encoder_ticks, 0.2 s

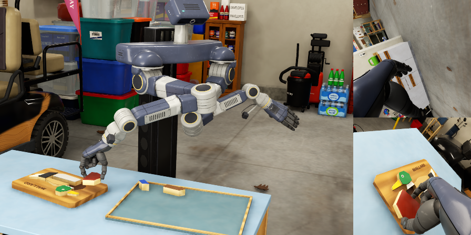R joints -4 85 106 107 -105 -47 42, 215 -537 81, 0 0 -100, -71 -71 0, 30, tips 15 15 124, 15 76 126, 7 45 62, -10 42 56, -22 42 51. L joints -70 49 100 139 -48 -60 -92, 308 409 165, -18 84 -50, -96 -3 29, 96, tips 15 12 123, 21 -106 124, 4 -106 125, -13 -107 122, -28 -104 102. Torso joints 506. Base. Camera 1587 -1288 706, -75 61 -25, 63 78 3
1998,3012,3249,3270,857,1517,2529,30,15,15,124,15,76,126,7,45,62,-10,42,56,-22,42,51,1252,2600,3187,3631,1503,1364,1002,96,15,12,123,21,-106,124,4,-106,125,-13,-107,122,-28,-104,102,506,0,0,2048

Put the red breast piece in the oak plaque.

2095,2982,3224,3223,810,1436,2662,15,16,29,122,16,62,123,7,45,63,-10,42,56,-22,42,51,1253,2601,3185,3631,1503,1363,1001,96,15,12,123,21,-106,124,4,-106,125,-13,-107,122,-28,-104,102,506,0,0,2048
